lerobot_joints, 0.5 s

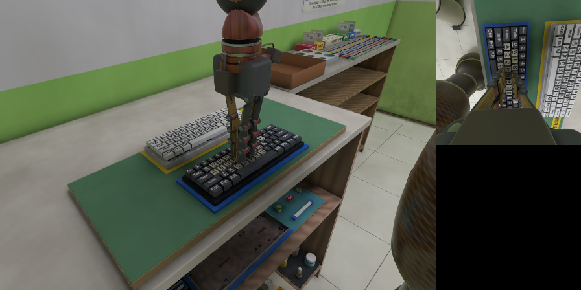R joints -42 15 35 101 0 29 -58, 396 332 72, 0 0 -100, 99 17 0, 17. Torso joints 257. Camera 45 595 364, 72 -43 -54, -53 -85 -3
{"j1.pos": -42.2, "j2.pos": 14.9, "j3.pos": 35.4, "j4.pos": 101.1, "j5.pos": 0.0, "j6.pos": 28.7, "j7.pos": -57.6, "grip.pos": 13, "t1.pos": 256.9}

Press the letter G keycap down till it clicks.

{"j1.pos": -42.1, "j2.pos": 14.8, "j3.pos": 35.4, "j4.pos": 101.1, "j5.pos": 0.1, "j6.pos": 28.6, "j7.pos": -57.7, "grip.pos": 0, "t1.pos": 256.9}
